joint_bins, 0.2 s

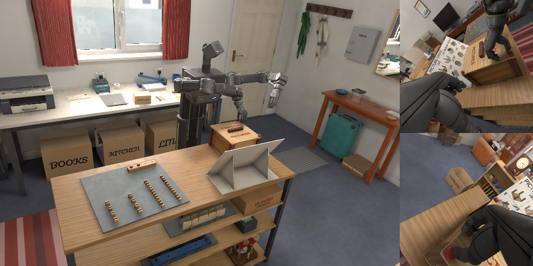R joints 109 -1 -104 110 74 -73 101, 377 131 184, -14 -3 -99, 96 25 -15, 27, tips 13 20 104, 18 59 105, 4 59 105, -10 59 102, -23 60 92. L joints 107 84 -89 107 118 -76 -34, 433 338 298, 0 0 -100, -52 85 0, 81, tips 13 10 103, 18 -89 104, 3 -90 105, -11 -90 102, -24 -88 86. Torso joints 775. Base. Camera 1796 -1124 1079, -73 48 -48, 50 86 9

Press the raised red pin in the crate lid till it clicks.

128 128 128 128 128 128 128 84 128 128 128 128 128 128 128 128 128 128 128 128 128 128 128 128 128 128 128 128 128 128 255 128 128 128 128 128 128 128 128 128 128 128 128 128 128 128 128 128 128 128
